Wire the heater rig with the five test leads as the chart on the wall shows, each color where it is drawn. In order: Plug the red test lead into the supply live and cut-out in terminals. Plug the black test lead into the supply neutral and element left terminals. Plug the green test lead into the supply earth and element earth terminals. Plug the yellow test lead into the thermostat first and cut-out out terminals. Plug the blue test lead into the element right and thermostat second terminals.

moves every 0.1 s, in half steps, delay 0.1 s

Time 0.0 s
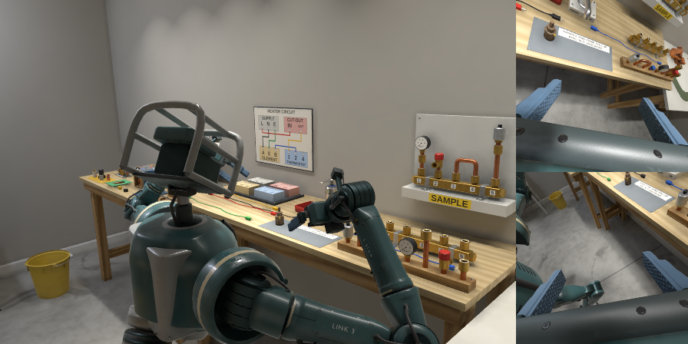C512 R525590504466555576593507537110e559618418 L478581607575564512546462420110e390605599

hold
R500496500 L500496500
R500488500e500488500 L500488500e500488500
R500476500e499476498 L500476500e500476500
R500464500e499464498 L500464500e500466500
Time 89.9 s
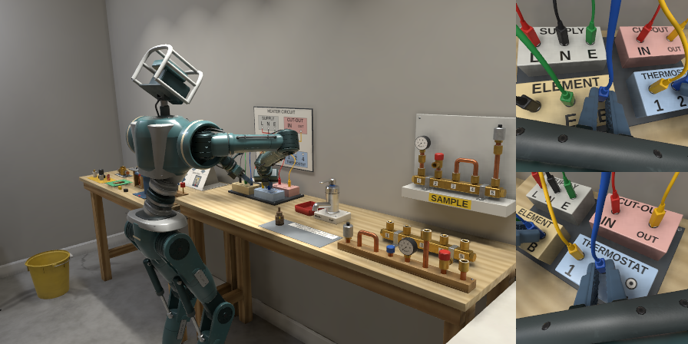C512 R504629750511571570599499485012e522558649 L483627777567569526536500407012e389554794

R499548492 L490546496
R505506504499500502500 L505506504499500502500
hold
hold
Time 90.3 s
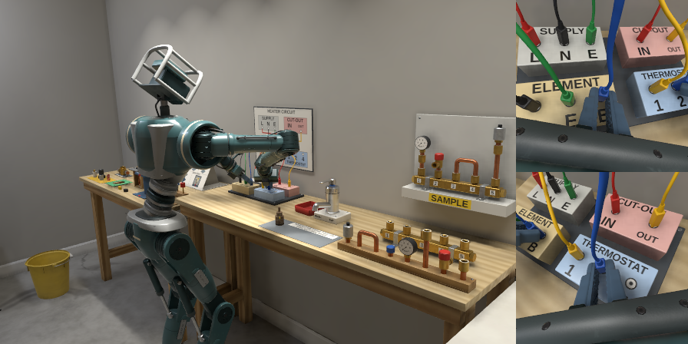C512 R504629750510571570599500486012e522558648 L484627777567570526536500407012e388554794

hold
hold
hold
hold
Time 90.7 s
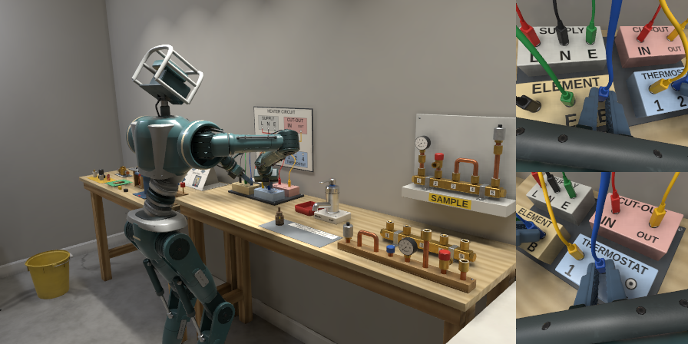C512 R504629750511571570599499486012e522558648 L484627777567570526536500407012e389554794

hold
hold
hold
R503504503501500498510 L505504504501500498510
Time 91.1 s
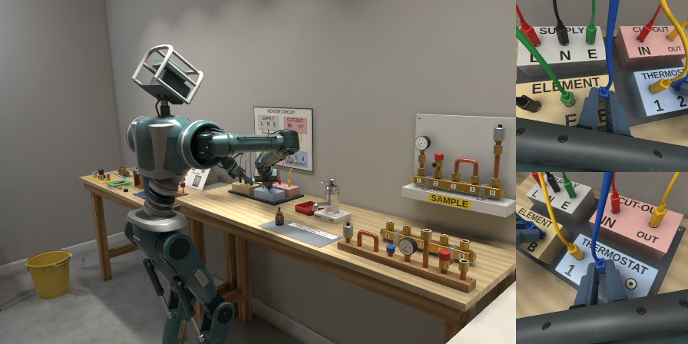C512 R504629750511571570599499486012e522558648 L484627777567570526536500407012e389554794

R503502503501500498514 L505502504501500498514
R502500504500500500500 L503502503500500500500
hold
R500500500
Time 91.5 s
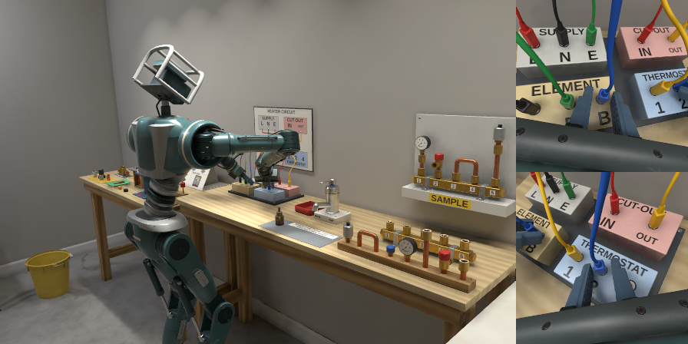C512 R504629751511571570599499486026e522558648 L484627778567570526536500407026e389554794

R500498497 L497498500
R499484486 L486484498e487486502
R498462469e505470470 L471464493e475472504
R496444446e506454444 L450446493e451464507
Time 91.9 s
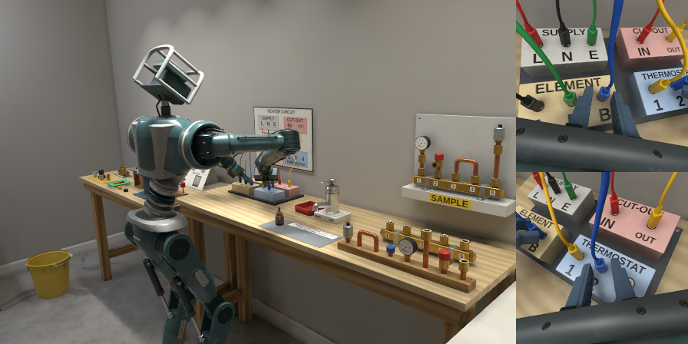C512 R504625748511571570599499486026e523556645 L481623777567570526536500407026e386551795

R497436428500500500534 L435438499500500500534
R499442414 L422442504e403484508
R501446405 L417450510e391494503
R504456402 L413460517
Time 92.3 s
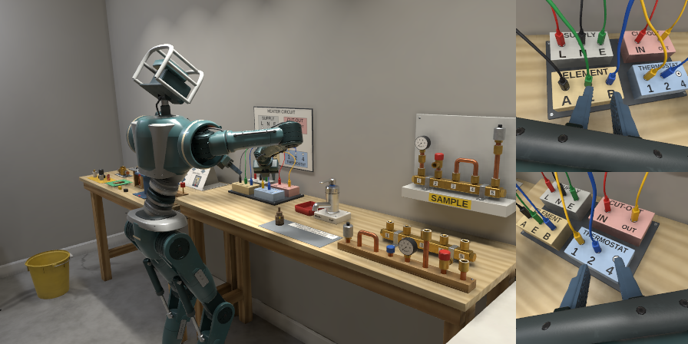C512 R504612730511570570599499486044e523547625 L465611777567570526536500407026e366546796

R506466402 L416470520
R507480419 L432482517e401520482
R505488443 L450492515
R502496470 L472498510
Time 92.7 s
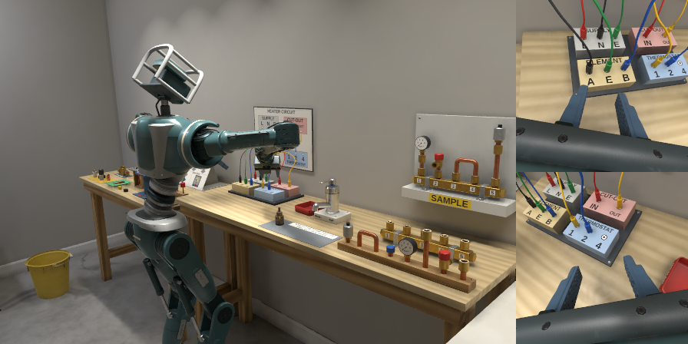C512 R505606713511570570599499486060e518547605 L450606781567569526536500407049e345549793

hold
hold
hold
hold
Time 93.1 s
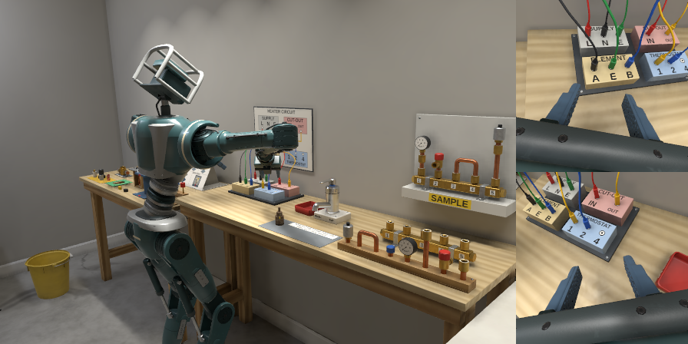C512 R506606712511571570599499486060e517547603 L449606781567570526536500407060e344549792

hold
hold
hold
hold
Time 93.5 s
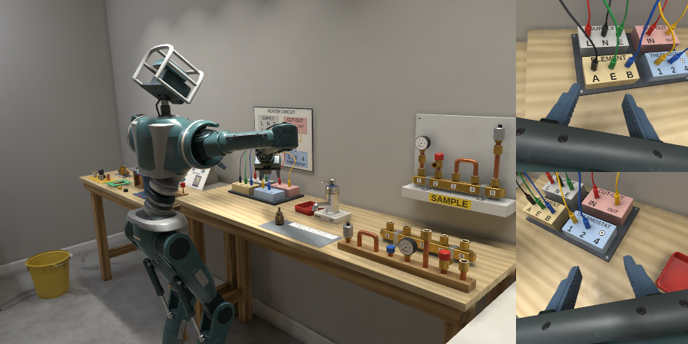C512 R506606712511571570599499486060e517547603 L449606781567570526536500407060e344549792

hold
hold
hold
hold
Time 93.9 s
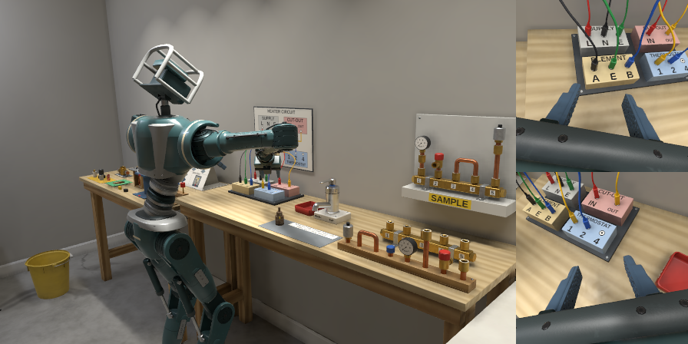C512 R506606712511571570599499486060e517547603 L449606781567570526536500407060e344549792

done
